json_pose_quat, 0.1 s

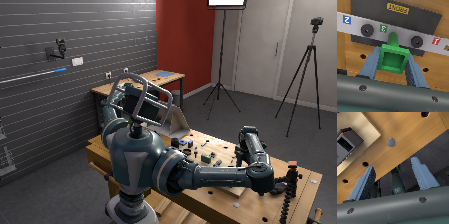R 417 -313 225, 0 0 -100, -31 -95 0, 64. L 419 669 214, -1 1 -100, 17 -98 -1, 41. Base. Camera -499 -788 969, 61 68 -40, 74 -67 -1
{"right": {"position": [0.417, -0.313, 0.225], "rotation": [0.001, -0.987, 0.158, 0.001], "gripper": 0.064}, "left": {"position": [0.419, 0.669, 0.214], "rotation": [0.003, -0.996, -0.087, 0.006], "gripper": 0.041}, "base": [0.000, 0.000, 0.000]}

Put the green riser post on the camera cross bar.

{"left": {"position": [0.419, 0.669, 0.213], "gripper": 0.031}}
